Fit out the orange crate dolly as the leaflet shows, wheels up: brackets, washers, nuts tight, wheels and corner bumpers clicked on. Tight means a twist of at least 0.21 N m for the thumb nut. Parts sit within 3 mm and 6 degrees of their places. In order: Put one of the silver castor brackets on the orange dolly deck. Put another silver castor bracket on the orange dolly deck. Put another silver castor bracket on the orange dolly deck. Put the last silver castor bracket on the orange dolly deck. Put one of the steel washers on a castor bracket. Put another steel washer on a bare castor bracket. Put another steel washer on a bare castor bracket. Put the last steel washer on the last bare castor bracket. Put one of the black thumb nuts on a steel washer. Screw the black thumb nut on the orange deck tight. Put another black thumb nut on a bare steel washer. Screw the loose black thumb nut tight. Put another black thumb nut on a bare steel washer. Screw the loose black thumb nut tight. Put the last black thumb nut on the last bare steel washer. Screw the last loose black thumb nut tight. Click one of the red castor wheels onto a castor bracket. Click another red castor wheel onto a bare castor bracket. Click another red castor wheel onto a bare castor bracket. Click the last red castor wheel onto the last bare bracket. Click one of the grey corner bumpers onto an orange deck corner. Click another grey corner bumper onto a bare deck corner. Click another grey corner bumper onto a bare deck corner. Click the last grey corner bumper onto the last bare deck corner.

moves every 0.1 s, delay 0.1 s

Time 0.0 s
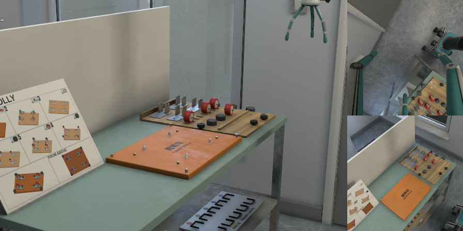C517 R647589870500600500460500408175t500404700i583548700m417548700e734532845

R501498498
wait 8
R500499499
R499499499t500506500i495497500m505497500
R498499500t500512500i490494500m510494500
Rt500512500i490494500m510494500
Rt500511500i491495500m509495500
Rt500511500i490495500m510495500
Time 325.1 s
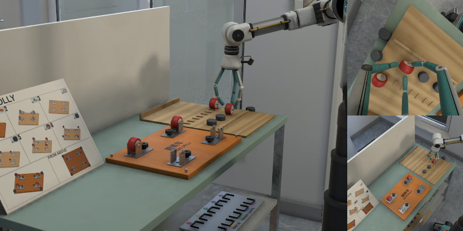C517 R556648802500600500461500408046t500471699i525515700m474515699e645552788

hold
hold
Rt500502500i497498500m502499500
R500498499t500508500i493495500m507496500
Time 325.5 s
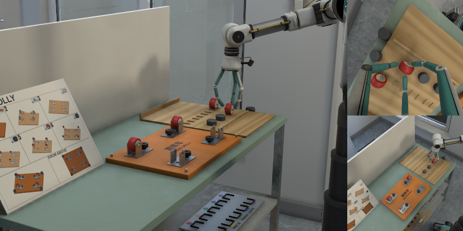C517 R556648802500600500461500408046t500471699i525515700m474515699e645552788

Rt500511500i490494500m510494500
Rt500503500i496497499m505498499
Rt500508498i489494497m511494497
Rt500513495i482490493m518490493
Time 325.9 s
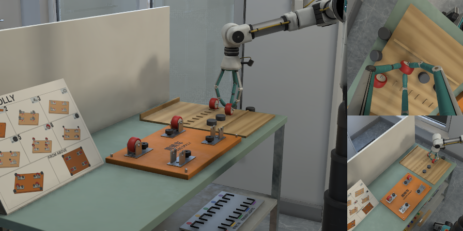C517 R556648802500600500461500408028t500480699i518510699m482510699e645552788

Rt500515495i479489492m520489493
Rm520491492
Rt500506499i478492492m521493492
Rt500505499m522493492
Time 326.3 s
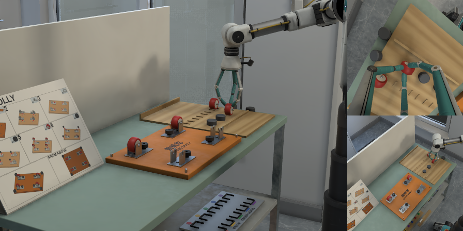C517 R556648802500600500461500408018t500489696i516506698m484506698e645552788

R501497498i478493492
R500488494m522494492
R498478487i477494491m523495492
R494473470500501500500
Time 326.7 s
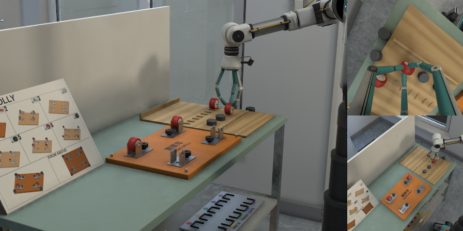C517 R556647802500600500461500408018t500489696i516506698m484506698e645552788

R490474452m523495492
R487478438500502500500t500504499i477495492m523495492e492502500
R485482431m523496492e487507499
R484484427500502500500i477496492e481512498
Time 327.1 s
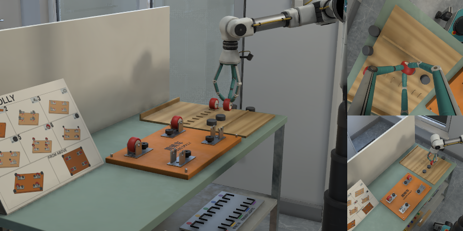C517 R553639787500600501459501409017t500489696i516506699m484507698e644551788

R484486426t500503499m523496492e478517497
R484486425499502500500i477496492e474519496
R484486426499502500500m522497493
R484486426499502500500t500502500i476497492
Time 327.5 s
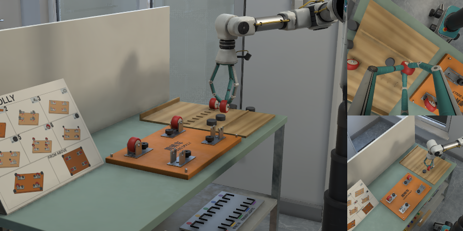C517 R548635764500600501457501410018t500489696i516507699m484507698e637556787

R484486425500502500500m523497492
R484487425500502500500t500501500
R484489426500502500500
R485492428500502500500
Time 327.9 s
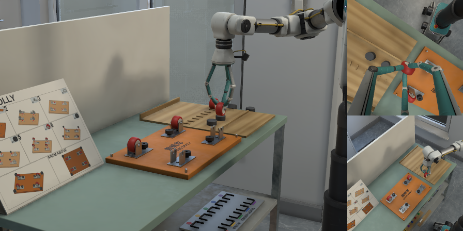C517 R543631740500600501455500411018t500489697i516507699m484508699e625564784

R486496432500502500500
R489503447t500501500m524497492
R493510464t500499500i476497491
R497510481
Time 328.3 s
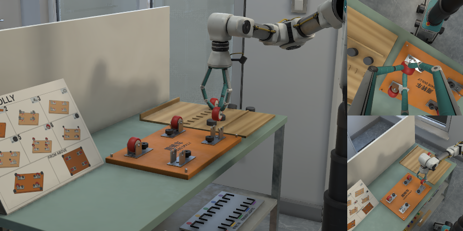C517 R539631720500600501454501411018t500489697i516507699m484508699e610573776

Ri475497491
hold
R501500498
hold
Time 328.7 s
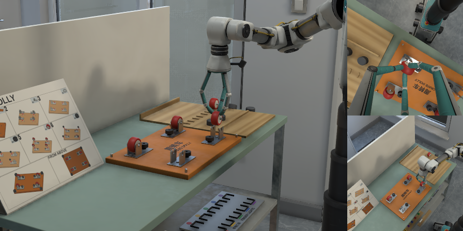C517 R538633717500600501453501411018t500489697i516508699m484508699e608576774

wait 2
R502505500500502500500t500499501i476497492
R503512500499503501500m523497492
R503519500
R502522499i477497492
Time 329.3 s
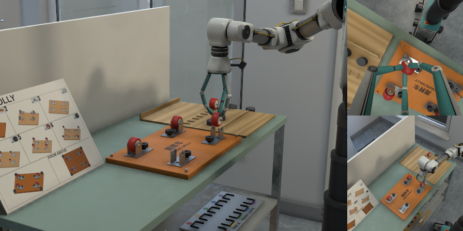C517 R538635717500600500452500412019t500488697i516508699m484508699e609576774

R501521499500501500500
R500517499
R500511498t500499500m522497492
Ri484496495m516496495
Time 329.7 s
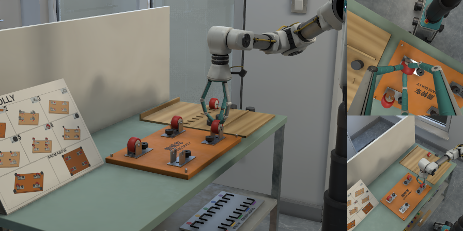C517 R539642718500600500451500413019t500488697i516507699m484508699e611579774

Rt500500501i494499498m506499498
R501500499t500500501i500501500m500501500
Rt500499500i501502500m499502500
Rt500498499i501502500m499502500
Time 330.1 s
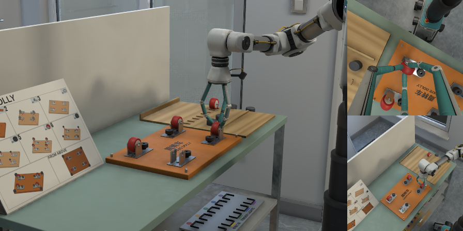C517 R539643717500600500451500413021t500487698i517507699m483508699e611579773

Rt500497500i502502500m499502500
Rt500493501i504503500m496503500
Rt500492501i503503500m496503500
Rt500493501m498502500
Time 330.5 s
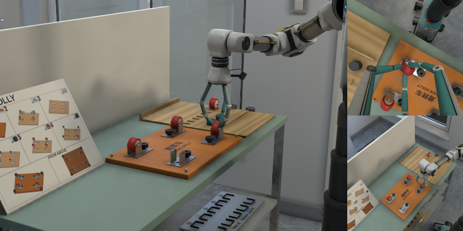C517 R539644717500600500451500413028t500483698i520510699m480510699e611579773

Rt500496501m500501501
R501497498i500501501
R500492498
R500485497t500502500i498500500m502499500
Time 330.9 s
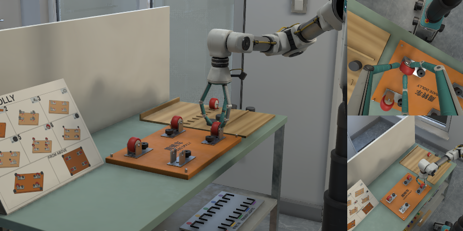C517 R539644717500600500451500413036t500476699i521512699m478512700e611579773

R498485495t500507501i493496500m507496500
R497487492t500511501i489494500m511494500
Rt500512500i490494500m511494500
Rt500504499i496497499m505498499
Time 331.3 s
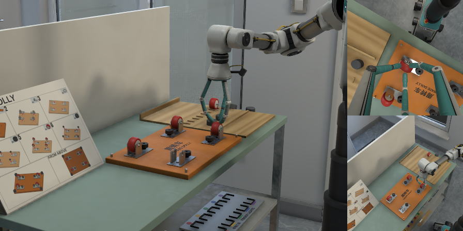C517 R538640716500600500451500413022t500483700i515509700m485509700e609578773

Rt500509497i490494496m510494496
Rt500501500i499499500m501499500
Rt500505498i494497498m506496498
Rt500498501i502501502m498501502
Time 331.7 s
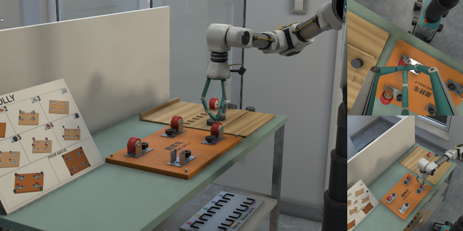C517 R538639716500600500451500413001t500493698i506503698m494503698e608578773

Rt500502499i497499499m503499499
Rt500507498i491495496m509495496
Rt500499501i499500500m501499500
R501504498t500500501i498499500m502499500
R500509498t500501500
R500513498t500499501i502501501m498502501
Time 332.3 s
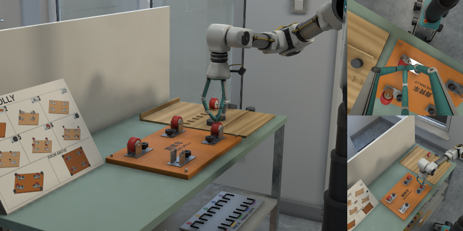C517 R538640716500600500451500413000t500493699i506503698m495503699e608578773

R500515499
R501520499i502502502m496503502
R501524499i502503502
R501525499t500498501i503503503m495503503
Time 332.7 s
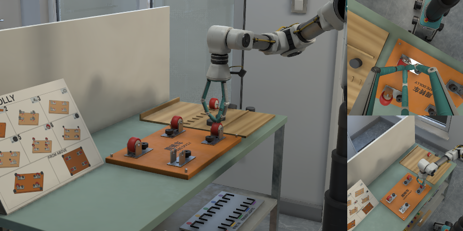C517 R537640715498600500451499413000t500492699i506502697m495502697e608579772

R501523500t500496501i505505503m493505503
R501515500t500495502i506505504m492506504
R501505500t500492502i509508504m488508504
R501498500t500484503i516512505m481512505
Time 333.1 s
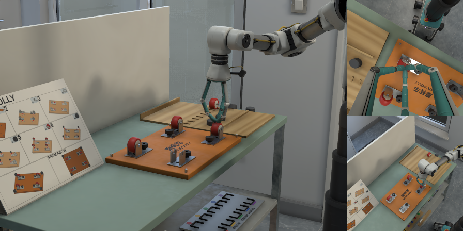C517 R537641715499600500451500413001t500492698i506503697m495502697e608579772

R501494499t500476502i523516505m474516504
R501493498t500489500i525515504m476514503
Rt500499499i505502499m497501499
Rt500504499i495496498m507496498
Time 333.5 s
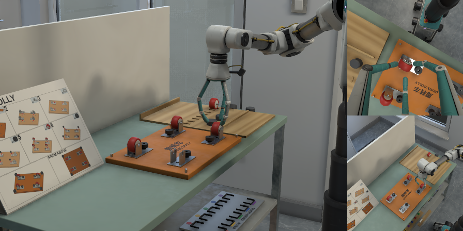C517 R537640716500600500451500413053t500471700i530519701m470518701e608579772

R502497499i493494499m508495499
R502499501
R503501502i498499500
R504503503
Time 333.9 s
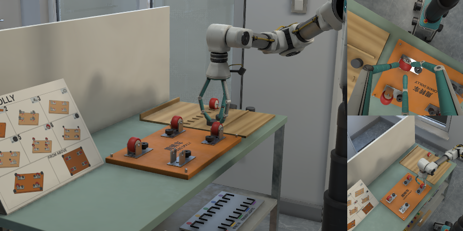C517 R538639716500600500451500413039t500474699i523513700m478513700e608579773

R504504503501499500500
R503508502
R502510501
R502509500
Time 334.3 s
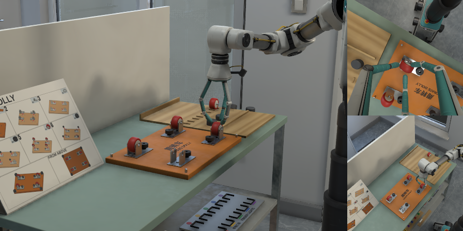C517 R538641717500600500451500413038t500474699i522513700m478513700e610579773

hold
hold
hold
Rt500502500i497498499m502498500
Rt500504500i495497499m504497500
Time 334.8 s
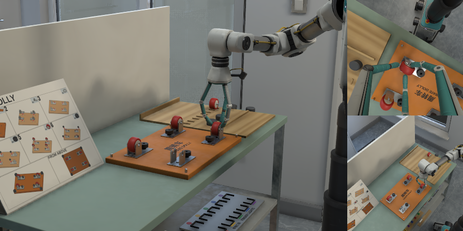C517 R539643717500600500452500413038t500475699i522513700m478513700e610579773

Rt500504500m504497500
Rt500504500i496498500m504498500
Rt500504500i497498500m504498500
Rt500502499i496498499m505497498
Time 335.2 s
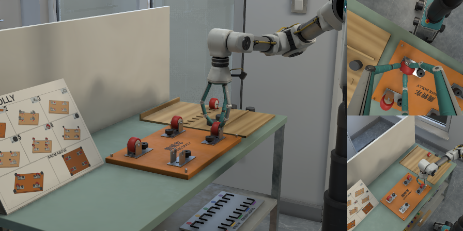C517 R539643717500600500452500413028t500480699i517510699m482510700e611579773

Rt500506497i490494496m512494495
Rt500511496i483490493m518490493
Rt500510497i482490493m519490493
hold
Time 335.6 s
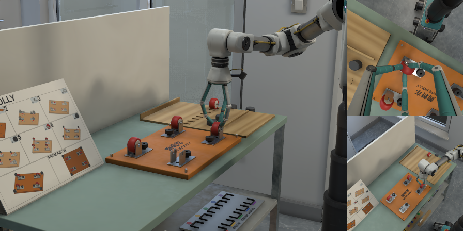C517 R539643717500600500452500413020t500487697i516508698m483508699e610579773

Rm519491493
hold
Ri482492494
R501497499
R501496499
Rm520492493
Rt500504499
R501496499i481493493
hold
Rm521492492
hold
R501499499
hold
Ri480493493m521493492
Rt500503499
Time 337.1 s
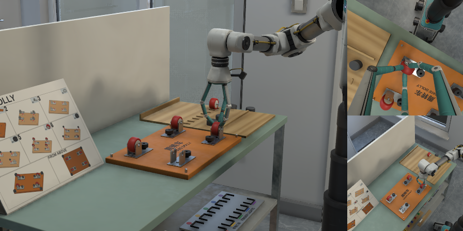C517 R539643717500600501452500413019t500489696i516508699m483508699e610579773

Ri480494493
Rm522493492
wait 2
Rm521494493
Rt500501500i491497497m510497497
Rt500499500i501500500m499500500
hold
Rt500498500i501501500m499501500
Rt500497500i501501500m499501500
Rt500496501i502502500m498502500
Rt500491502i505503500m496503500
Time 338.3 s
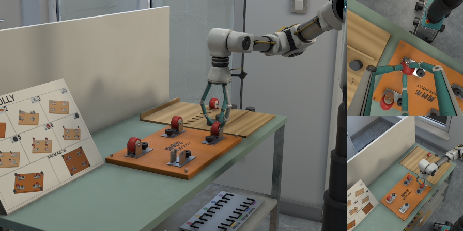C517 R539643717500600500452500413024t500486696i518509699m481510699e610579773

Rt500491502i504503500m496503500
Rt500492502i503502500
hold
R501491500t500497501
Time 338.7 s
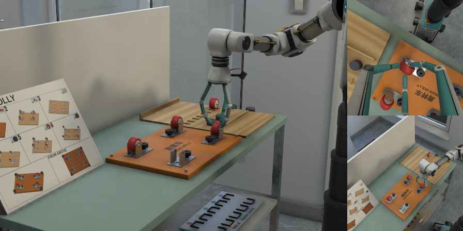C517 R539643717500600500452500413038t500476698i523513699m477513699e610579773

R501479502i501501500
R501473516t500497500i502502500m498502500
R502476535t500497500
R503483554
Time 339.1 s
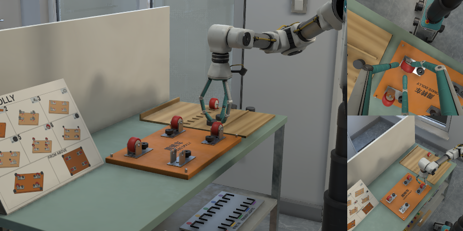C517 R539639719500600500452500413042t500473699i524514699m476513700e610577774

R504491567
R504495572
R504497574
R504498575
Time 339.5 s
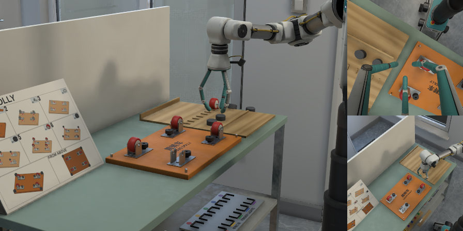C517 R539635738500600500452500413046t500471699i525515699m475515700e620569781

R504498575500499500500
R505498575
R505498575
R504498575
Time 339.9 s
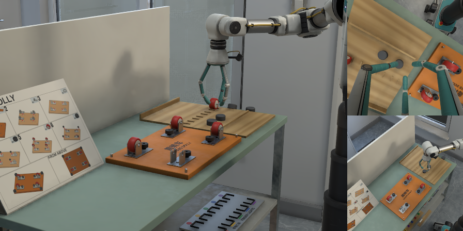C517 R540635762500600500452500412046t500471699i525515699m475515700e629562785

R505499575
R504498575
R505498574
R505498574501499500500
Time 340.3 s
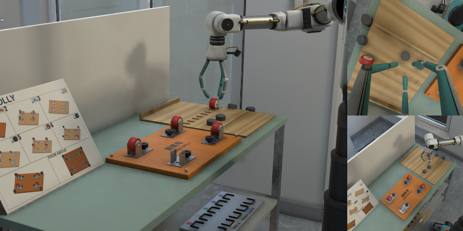C517 R540635787500600499452499412046t500471699i525515699m475515700e632558786

R505498575
R504502571
R504507564e480503497
R504515548
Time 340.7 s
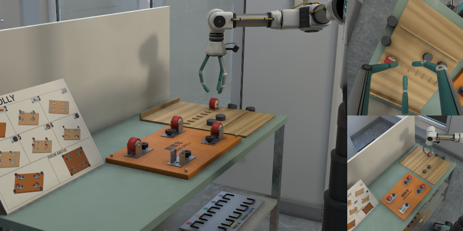C517 R541635811500600499453499412046t500471699i525515699m475515700e630558786

R503520529
R502519513
hold
hold
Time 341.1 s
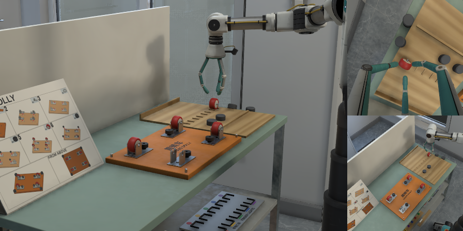C517 R541641824500600499453500412046t500471699i525515699m475515700e625560785

hold
hold
hold
hold
R500504498
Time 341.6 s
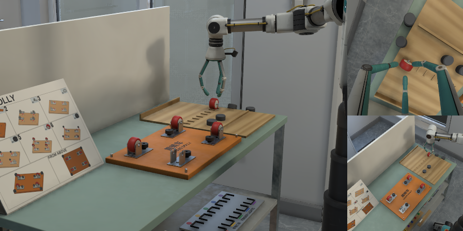C517 R541642824500600500453500412046t500471699i525515699m475515700e625560785

R500511498500499500500
R500515498
R501515499
R501510499
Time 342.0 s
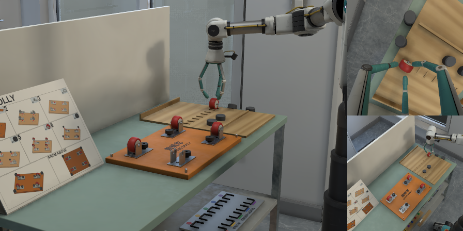C517 R541646824500600500454500411046t500471699i525515699m475515700e625561784

hold
hold
hold
Rt500502500i498499500m502498500
Rt500508500i493496500m507496500
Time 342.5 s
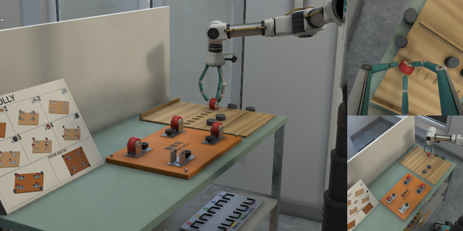C517 R541648824500600500454500411046t500471699i525515699m475515700e624562784

Ri494497500m506497500
Rt500505499i494496498m507496498
Rt500501500i499499500m501499500
Rt500504501i497498501m503498501
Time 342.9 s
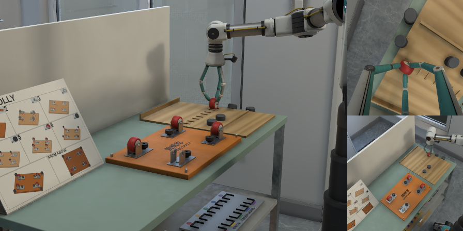C517 R541648824500600500454500411029t500479699i518510698m482510699e624562784

Rt500503501i502501501m499501501
Rt500501499i497499499m503498499
Rt500506497i489494496m511494496
hold
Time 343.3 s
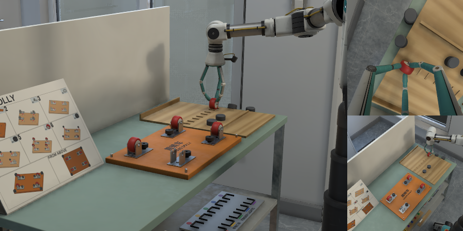C517 R541648824500600500454500411025t500482698i517509699m483509699e624562784

Rt500508498i488494496m512494496
Rt500508498i487494496m513494496
R501496498t500509498i485494496m515493495
R500489492t500509497i484493495m516493494
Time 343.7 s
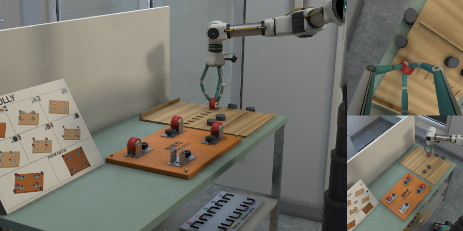C517 R541648824500600500454500411023t500484698i517508699m484508699e624562784

R497482483t500510497i482492494m518492494
R493481465i480492493m520492493
R489484448t500507498i478492492m522492492
R486488434m523492492
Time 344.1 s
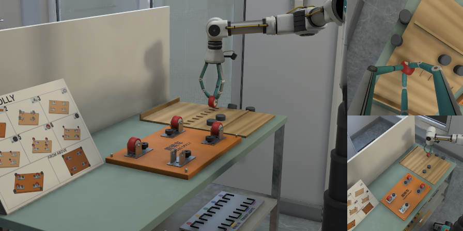C517 R540644818500600500454500411019t500488697i516507699m484507699e626561785

R484490428m523493492
R484491425i477493491
R484492424
R484492424i477494491m524494491
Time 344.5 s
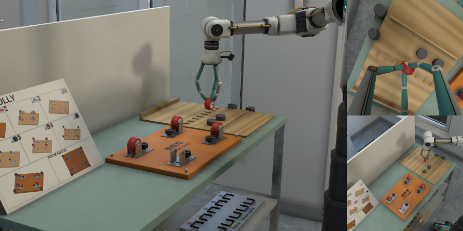C517 R535641796500600501454501411018t500488697i516507699m484507699e627562785

R483493424t500506498e485510494
R484493425i477495492m524495492
R483493425m523495492
R484492425t500505499i477495492m523495492
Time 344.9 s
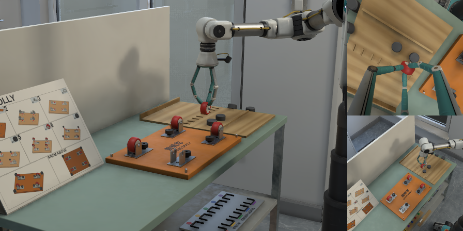C517 R529639769500600501454501411018t500489696i516508699m484507699e620567782

R484492424t500504499
R484492424i477495492
R483492425m524496492
R483493425t500503499
